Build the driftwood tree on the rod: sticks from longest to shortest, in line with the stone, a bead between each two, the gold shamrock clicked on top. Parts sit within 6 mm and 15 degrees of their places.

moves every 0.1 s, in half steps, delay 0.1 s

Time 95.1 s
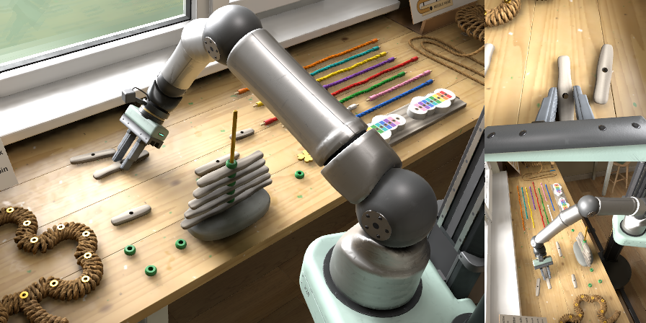C541 R441714490450573454433500574024e501610458

R520460511
R536440505
R548428492
R559420480
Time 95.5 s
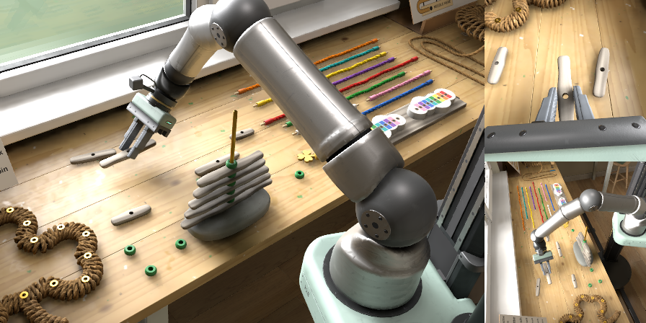C541 R446704491449573454433500574024e504604457

R565418474498500499500
R568420470498502499500
R570420469
R569420466
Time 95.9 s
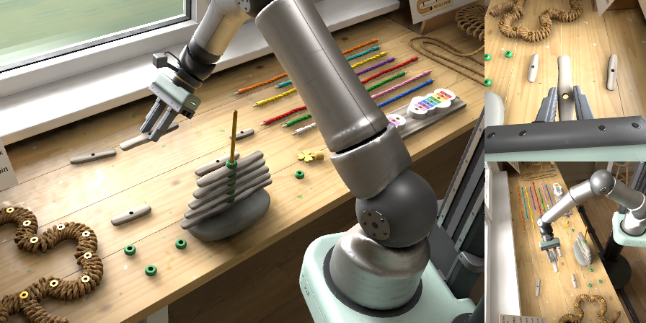C541 R460687485449573455434500575024e513585450

R569422466
R569422464500500500500
R567422464
R569422464498500499500
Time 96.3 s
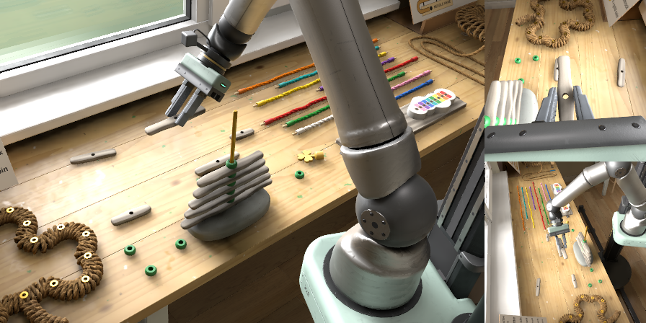C541 R477667476448573456434499575024e528566436

R569422464
R570422463499502498500
R568424462
R560434468500500500500
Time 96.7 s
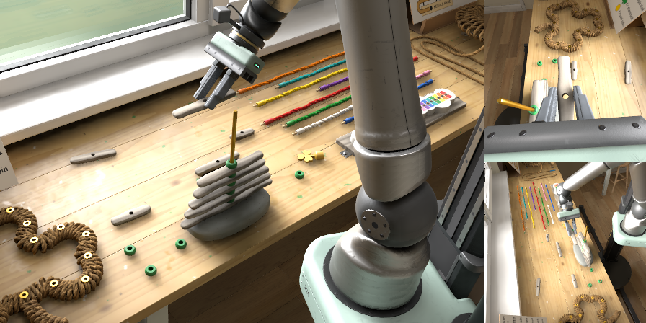C541 R491652469448573456435500576024e539557426

R548446475
R526468486
R507490496
R500500500
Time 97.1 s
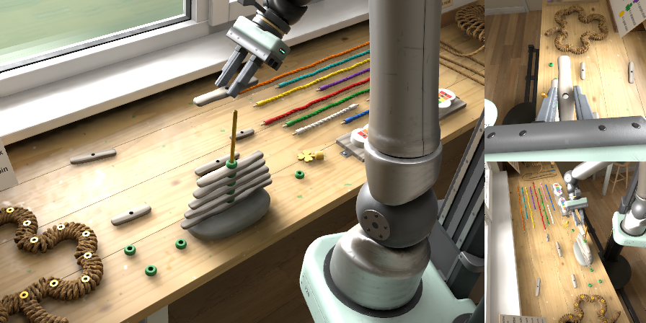C541 R499642464448573456435499576024e549551416

hold
R503500497
R509502480
R517502459
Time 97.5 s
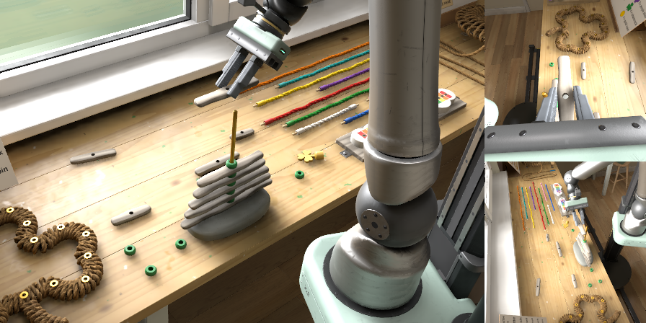C541 R499643464448573456435500576024e549551416

R520502456
R517504467
R509506482
R504508493
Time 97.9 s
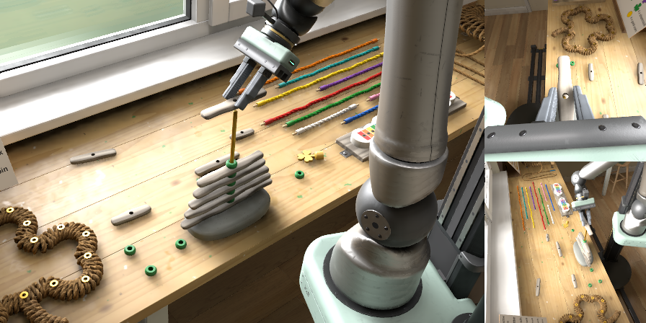C541 R503643455448573456435500576024e555549410

R500510500
R500514500
R500526500
R500540500
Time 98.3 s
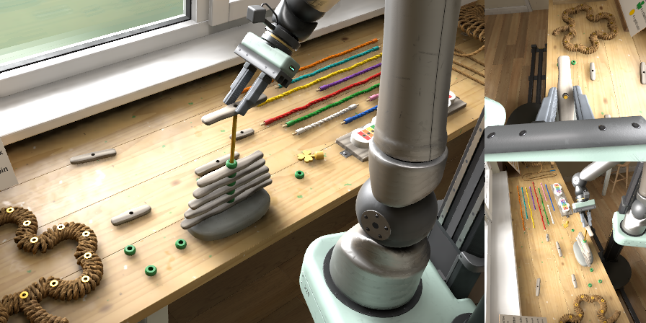C541 R503646455448573456435500576024e554549411

R500556500
R500572500
R500584500
R500588500
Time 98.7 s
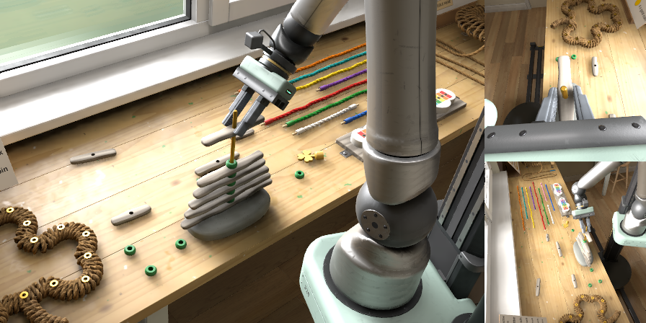C541 R503660455448573456435500576024e548552417

R500574500
R500554500
R502532501
R502514501500500500513
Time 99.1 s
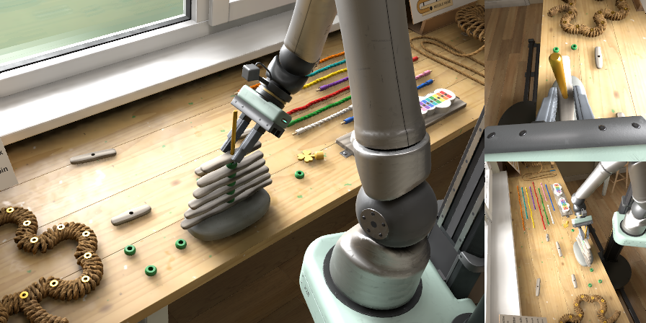C541 R503675455448573456435500576024e538558429

R500504500
hold
hold
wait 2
R512486509
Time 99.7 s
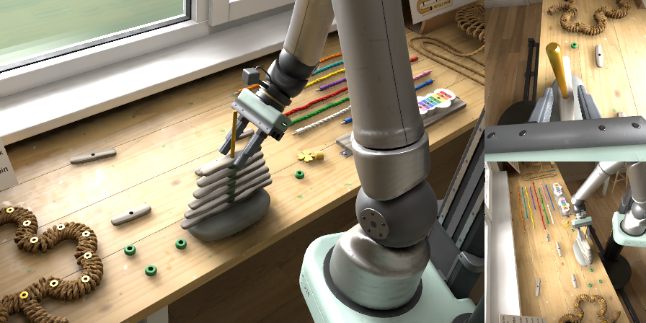C541 R503676455448573456435500576037e538558430

R525472521
R541468533
R552472547500500500495
R564484556
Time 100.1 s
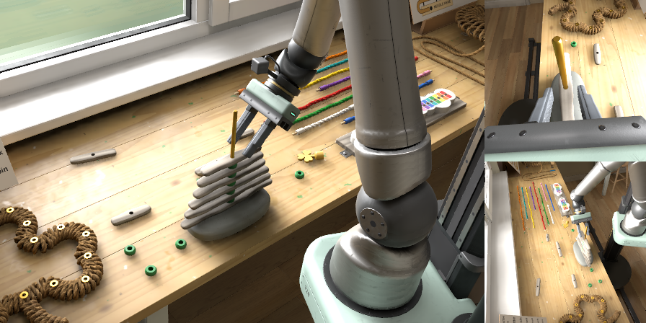C541 R508671459448573456435500576037e541557429

R569498560500502500500
R569516560
R570534558
R566550557
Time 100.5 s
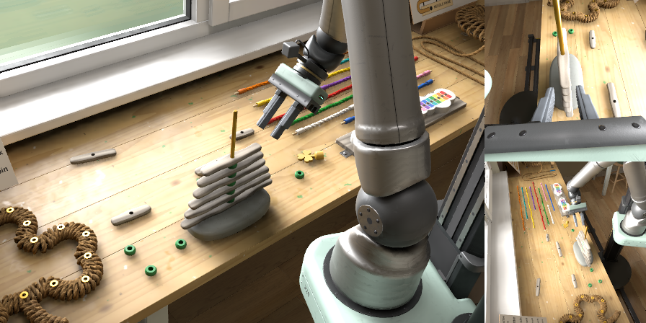C541 R523670472447573457436500577032e543561437

R564562556
R559570551500502500500
R556576548
R549576542501502498500
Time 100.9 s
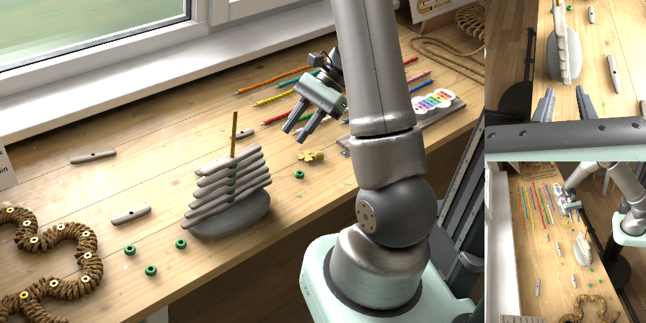C541 R538683484447573456436500577032e544573455

R542574536
R534564528
R525554521
R513530512
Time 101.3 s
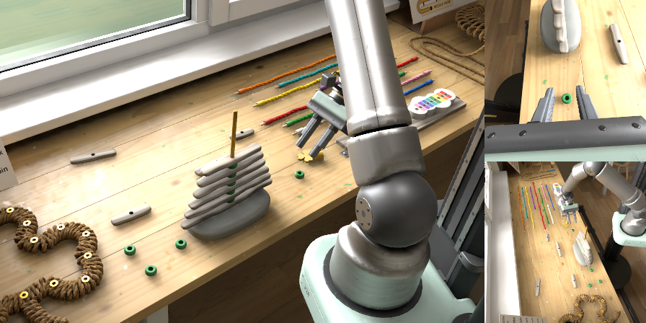C541 R547699492447573457437500578032e547587469

hold
R500500500
R500500500500502500500
hold
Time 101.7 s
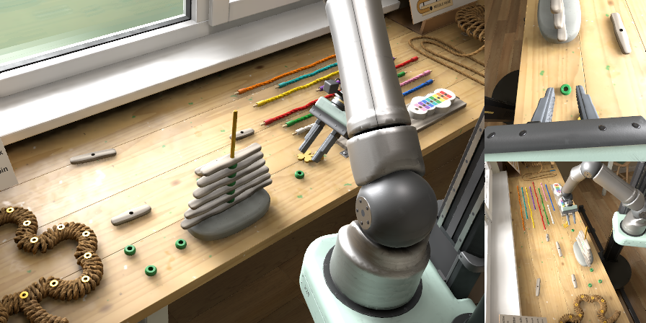C541 R549703493447573457437500578032e548590472

R499504498
R490524491
R481542485
R482546483
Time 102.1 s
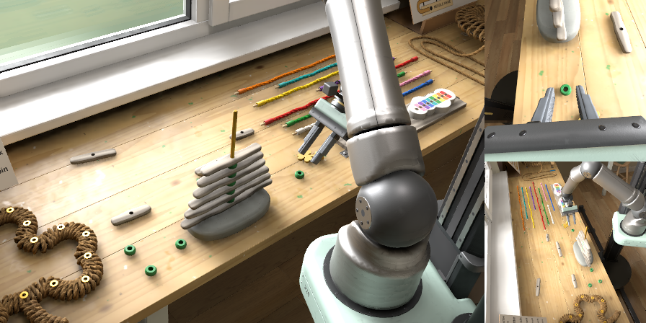C541 R548705493447573457438500578032e547591472

R485538486
R490524491
R493514494
hold
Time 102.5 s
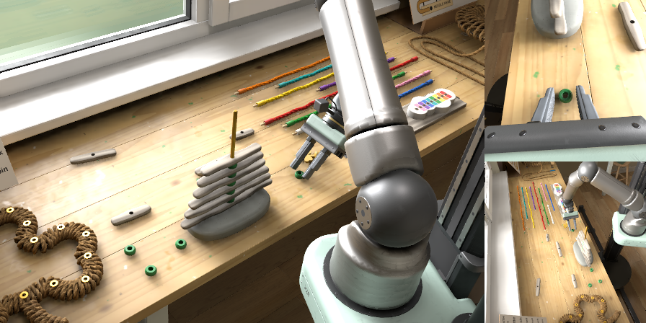C541 R545713490447573457438500578032e546595475

hold
R500500500500500500468
hold
hold
